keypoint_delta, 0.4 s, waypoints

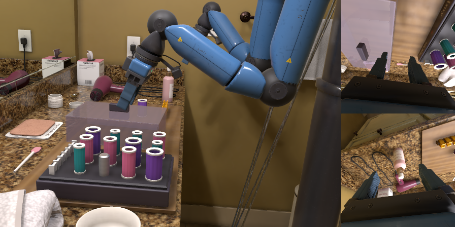R 83 203 1482, -39 92 6, -16 0 -99, 94. L -106 244 885, -39 92 5, -14 -1 -99, 50. Base. Camera 399, 2 29 96, 100 -6 0

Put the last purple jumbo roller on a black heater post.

R500500500 L496508639511510518541509510 B500500500
